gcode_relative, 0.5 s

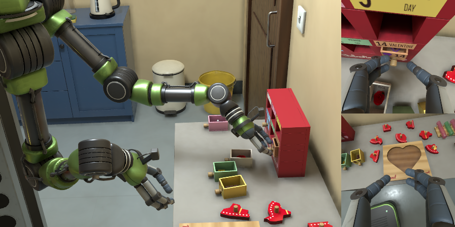R 385 -393 200, 63 -14 -76, -21 -98 0, 32, tips 0 -25 145, 12 24 146, -12 24 146. L 759 -107 97, 67 -12 -74, -17 -98 0, 36, tips 0 27 146, 12 -26 147, -12 -26 147. Base. Camera 309 -1229 920, 10 86 -50, 99 -15 -6

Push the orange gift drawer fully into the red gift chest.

T1 G91 G1 X0.0 Y0.0 Z0.0 A0.0 B0.0 C0.0 S32.2
T2 G91 G1 X7.7 Y-1.4 Z0.3 A0.0 B0.0 C0.0 S36.5
